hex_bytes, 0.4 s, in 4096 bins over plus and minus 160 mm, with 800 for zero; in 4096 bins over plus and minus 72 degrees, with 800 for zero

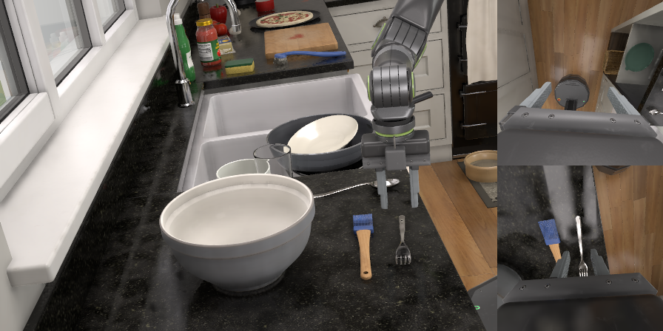R 180 569 1098, 0 100 0, 98 0 -19, 40. L 604 417 1075, 0 100 0, -100 0 1, 110. Camera 641, -6 39 92, 99 15 0

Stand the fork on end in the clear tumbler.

7FE7F4A2A7FE7FE7E8A2E800800800800800800000
